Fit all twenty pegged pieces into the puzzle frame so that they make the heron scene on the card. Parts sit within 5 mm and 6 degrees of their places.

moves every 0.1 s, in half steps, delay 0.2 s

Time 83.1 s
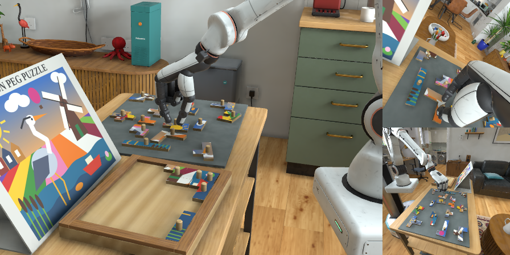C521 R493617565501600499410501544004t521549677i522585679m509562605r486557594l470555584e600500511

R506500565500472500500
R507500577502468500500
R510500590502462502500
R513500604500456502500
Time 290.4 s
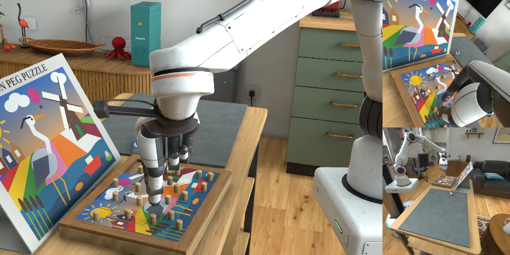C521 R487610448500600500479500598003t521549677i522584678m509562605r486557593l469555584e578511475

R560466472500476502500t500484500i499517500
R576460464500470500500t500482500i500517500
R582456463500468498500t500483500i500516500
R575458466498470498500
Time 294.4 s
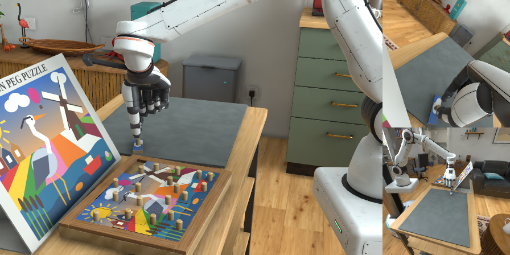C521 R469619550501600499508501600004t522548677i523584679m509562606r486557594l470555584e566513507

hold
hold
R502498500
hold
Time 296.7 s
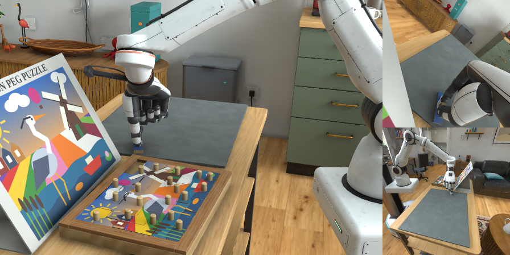C521 R469626550500600500508500600000t521551677i523580679m509561601r486557590l470556581e564515507

R502482500m500501497r500501497l500501498
R502470500
R502464500
R502470500
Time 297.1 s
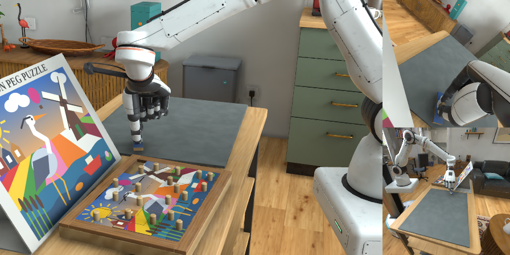C521 R469623550500600500508500600000t521551677i523580679m509562597r486558586l470557577e565514507

R500482500
hold
hold
hold
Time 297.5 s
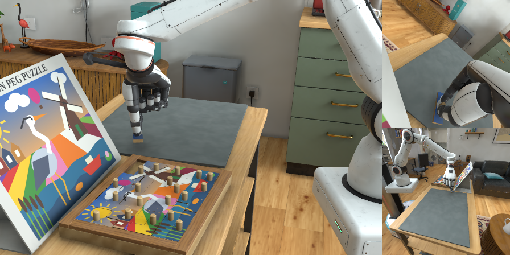C521 R469618550500600500508500600000t521551677i523580679m509563596r486558585l470557577e567513507

hold
R504486491500502500500
R505476479500506500500
R503470458500512500500
R505476440500518500500
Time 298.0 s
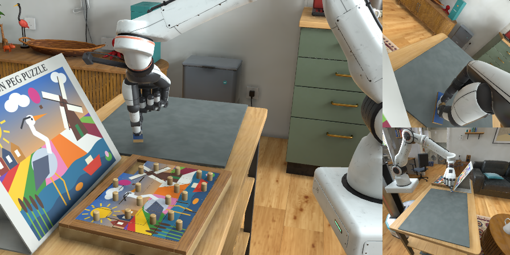C521 R469618549500600500509500600000t521551677i523580679m509563596r486558585l470557577e567513507

R506480419500524500500
R507486405500530500500
R508494399500532498500
R510498402498530498500
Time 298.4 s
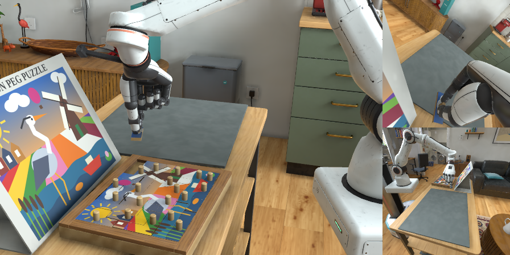C521 R470612539499600500519500598000t521551677i523580679m509563596r486558585l470557577e566513502

R508504412497528497500
R507508426496524499500
R506516446498516500500
R506520466498510500500
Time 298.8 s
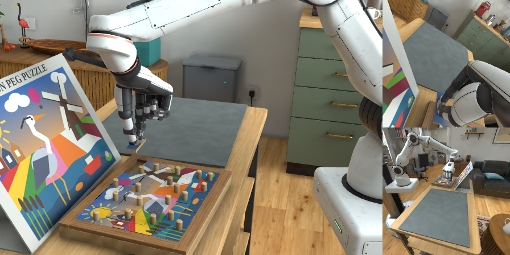C521 R472611516499600501543499590000t521551677i523580679m509563596r486558585l470557577e561517495

R503524486
R501522496
R502514500498500500500
R502506502
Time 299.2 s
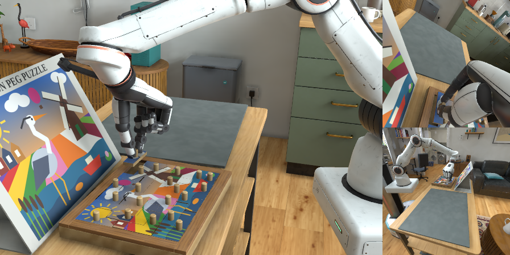C521 R472615508499600501551500586000t521551677i523580679m509562596r486558585l470557577e558520492

R502502502
hold
hold
hold
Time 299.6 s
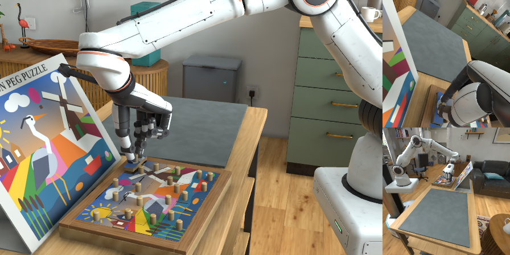C521 R472618507500600500551500586000t521551677i523580679m509562596r486558585l470557577e557520492

R502500500
hold
R502504502
R502508502
R502510500
R502508500
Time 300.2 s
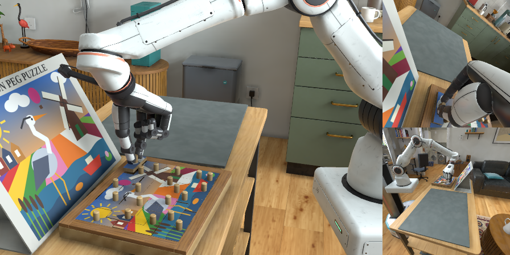C521 R472618508500600500551500586000t521551677i523580679m509562596r486558585l470557577e557521492

R502506500
hold
R500502500
R500502500
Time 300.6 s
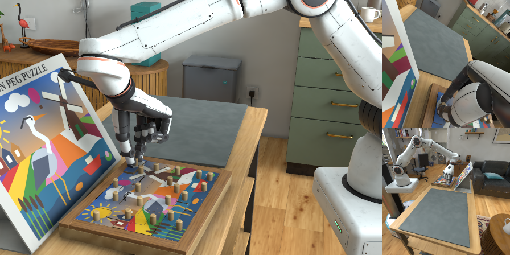C521 R472621508500600500551500586000t521551677i523580679m509562596r486558585l470557577e556521492

R502502500
hold
hold
hold
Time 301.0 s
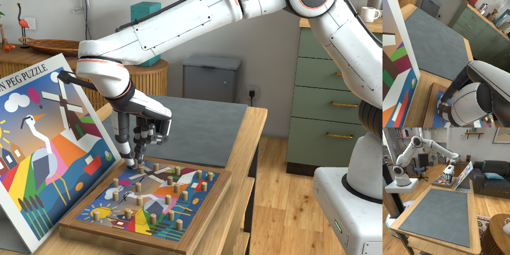C521 R472621507500600500551500586000t521551677i523580679m509562596r486558585l470557577e556521492

hold
Rt501503499i500497499
Rt500501500i500500501
Rt500499500i500501500
Rt500498500i500501500
Rt500497500i500502499
Rt500497500i500503500
Ri499504500
Rt500500499i499503500m500500503r500500503l500499502
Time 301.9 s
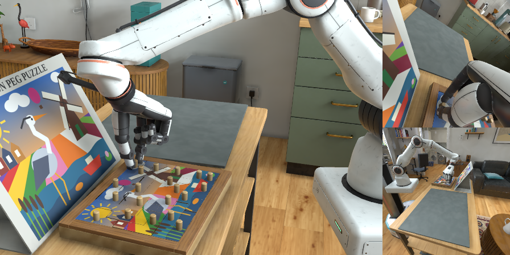C521 R472622507500600500551500586002t521549677i523581679m509562596r486558585l470557577e556521492

Rr500499506
Rt500501500m500500503r500499506l500499502
Rt500501500i500500499m499500503r500500503l500500502
Rm499500503r500500503l500500502
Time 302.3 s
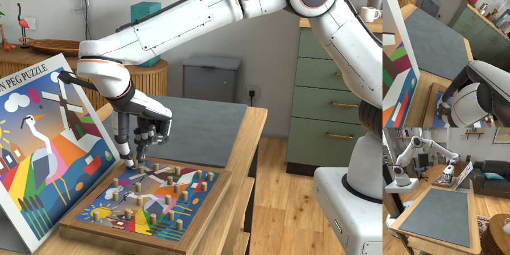C521 R472621507500600500551500586005t521548676i522585679m509562599r486557589l469556579e556521492

Rm500500503l501500502
Rm500500503l501500502
Rm500500503l500500502
Rl500500503
Rm500500502
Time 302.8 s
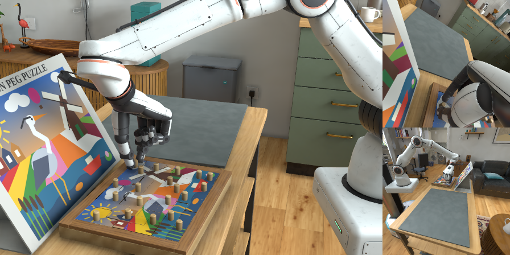C521 R472621507500600500551500586004t521549676i522585678m509562603r486557593l470556582e556521492

hold
Rl501499501
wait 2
R502492502
R502482502
R502468500
R502458500
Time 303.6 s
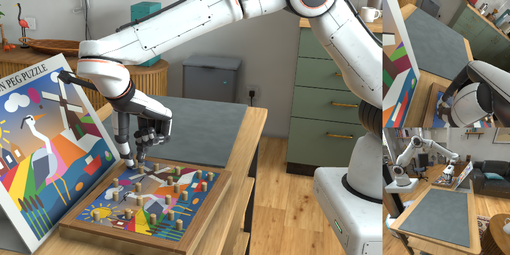C521 R472621508500600500551500586004t521549676i522585678m509562606r486557593l470555585e556521492

R502452500
R500454500
R502472500
hold
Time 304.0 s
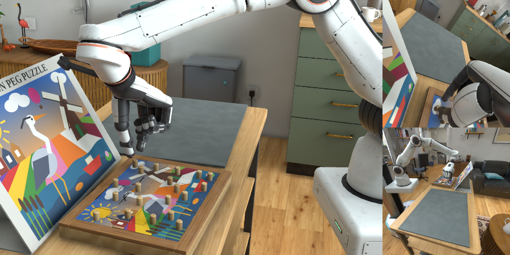C521 R472614508499600500551500586004t521549676i522585678m509562606r486557593l470555585e558519493

hold
hold
R513496513500502500500t500496500i500503500
R526492529500504500500t500490500i499509500
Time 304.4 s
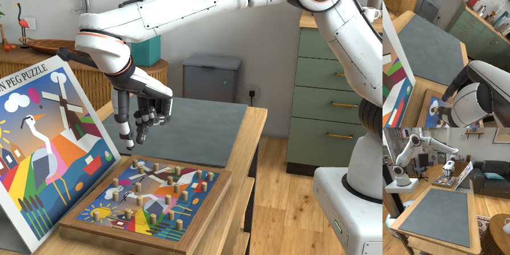C521 R472609507499600500551500586004t521549676i522585678m509562606r486557593l470555585e559519493

R543488547500506500500t500485500i499514500
R554486561500506500500t500483500i499517500
R566484572500508500500t500483500i500518500
R578482583500510498500t500486500i500515500
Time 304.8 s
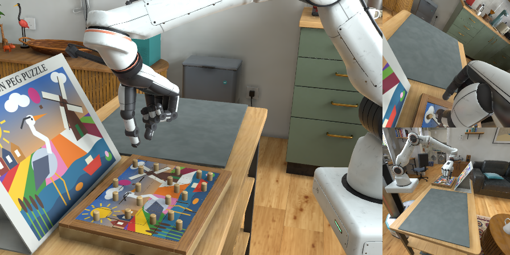C521 R477608513500600500553500585017t521540676i522593678m509562606r486557593l470555585e563515495

R581480588500510498500
R581480588502510498500
R583480588502510498500
R581480586502510498500
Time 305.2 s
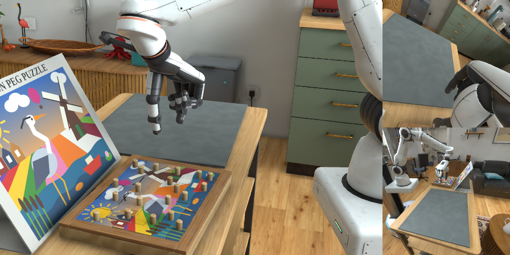C521 R492605530499600499558501581045t521521676i522612678m509562606r486557593l470555585e576507501

R583480588502510498500
R581480586503510497500
R581480588503510497500
R580480590503510497500
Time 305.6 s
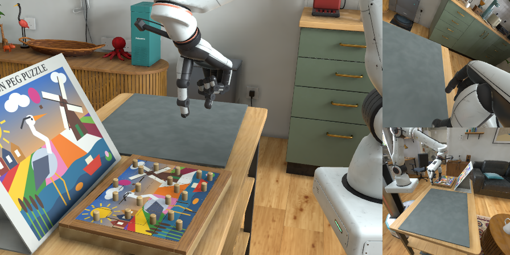C521 R508601546498600499563502577046t521520676i522613678m509562606r486557593l470555585e590502506

R581482588502510498500
R579482586502510498500
R569482575503508497500
R556484562503506497500
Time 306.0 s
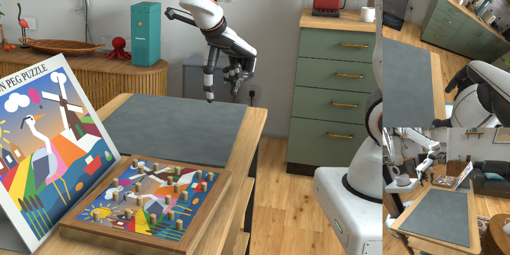C521 R527597568499600499569502572046t521520676i522613678m509562606r486557593l470555585e601500507

R541490544503506497500
R528494531
R514496518
R508496508
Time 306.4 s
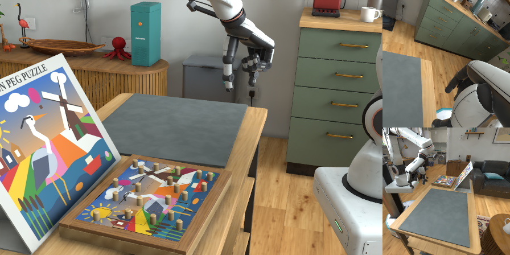C521 R540594581499600499573501569046t521520676i522613678m509562606r486557593l470555585e606499507

R503498503
hold
hold
hold
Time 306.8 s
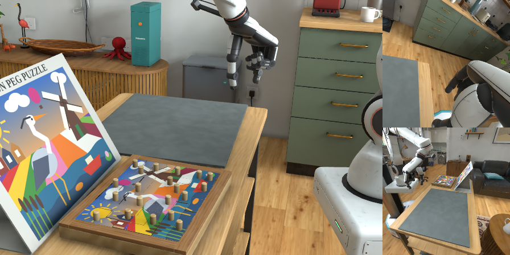C521 R542594583500600500573500568046t521520676i522613678m509562606r486557593l470555585e606499507

hold
hold
R498500498
hold
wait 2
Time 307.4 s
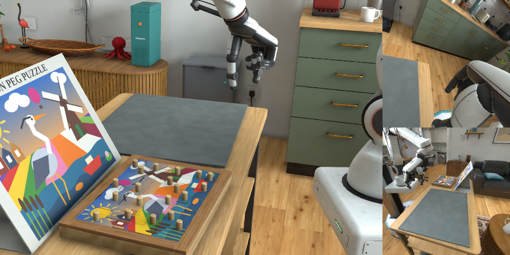C521 R542594583500600500573500568046t521520676i522613678m509562606r486557593l470555585e606499507

hold
hold
hold
hold
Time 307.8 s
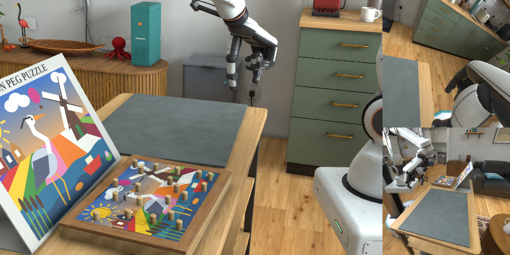C521 R542594583500600500573500568046t521520676i522613678m509562606r486557593l470555585e606499507

hold
hold
hold
hold
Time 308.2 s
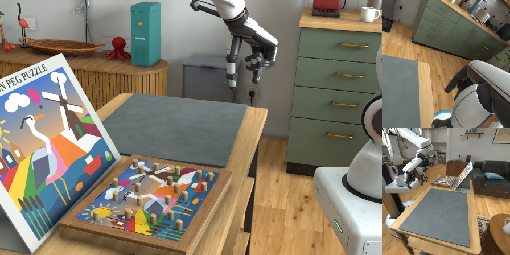C521 R542594583500600500573500568046t521520676i522613678m509562606r486557593l470555585e606499507

done
